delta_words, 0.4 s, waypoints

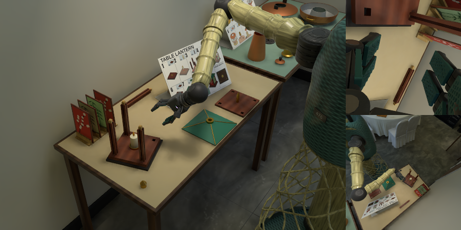R -61 1059 1318, -69 68 25, -61 -73 31, 70. Base. Camera 1222, -1 63 78, 100 1 0

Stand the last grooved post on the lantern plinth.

R left 30 down 11 away 88 tipaway 28 ccw 8 tipright 21 B500500500
